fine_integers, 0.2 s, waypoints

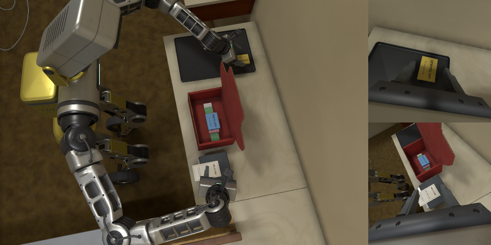R 468 -326 207, 14 65 -75, 98 -21 0, 54. L 651 193 47, 68 4 -74, 5 -100 0, 70. Base. Camera 354 -475 1204, 2 31 -95, 100 -9 -1
46816,-32595,20714,-20062,-16200,-7600,5412,65121,19254,4702,-29062,-782,-11338,6970,0,0,0

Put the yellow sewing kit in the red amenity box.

46798,-32567,20738,-20057,-16203,-7605,5412,66024,19275,2900,-29049,-759,-11377,6970,-8,-1,1
